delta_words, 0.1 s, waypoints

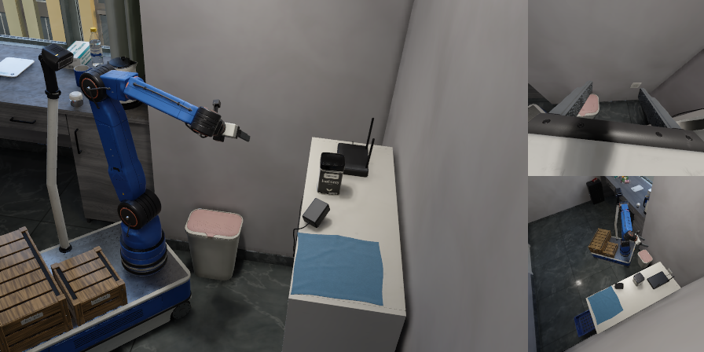R -53 1136 1815, 35 63 70, 92 -10 -37, 102. Camera 2121, 3 59 81, 100 -6 0

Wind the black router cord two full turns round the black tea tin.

R right 20 up 19 near 65 cw 1
